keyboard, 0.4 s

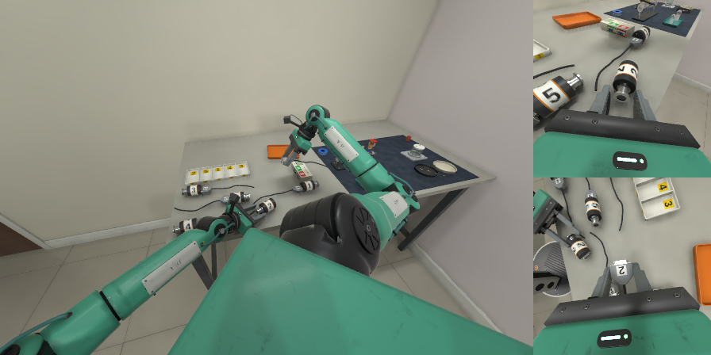R 82 429 617, -50 86 -7, -13 1 99, 39. L -34 549 440, 62 43 66, 69 11 -71, 46. Camera 1374, 0 65 76, 100 0 0

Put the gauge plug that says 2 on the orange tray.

R> f1 w91 e9 x39 L> a2 r1 s2
